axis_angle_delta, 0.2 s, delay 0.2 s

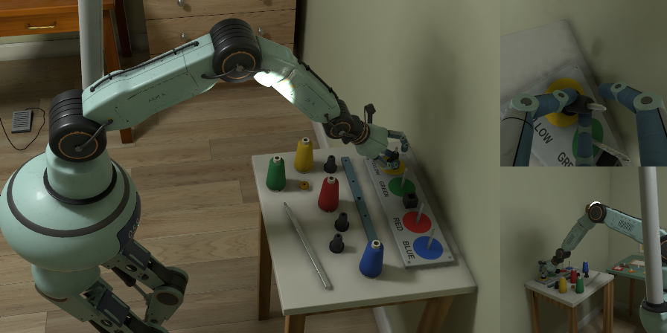R 672 333 54, 66 34 -67, 70 -62 37, 27, tips 0 -18 145, 24 14 147, -14 10 148. Base. Camera 537 -908 1198, -14 69 -71, 98 21 0

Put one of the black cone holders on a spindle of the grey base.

position: 0.0 0.0 0.0; gripper: 3.0; thumb: 0.0 -1.0 0.0; index: 0.3 0.2 0.0; middle: -0.9 0.5 0.0
base: 0.0 0.0 0.0
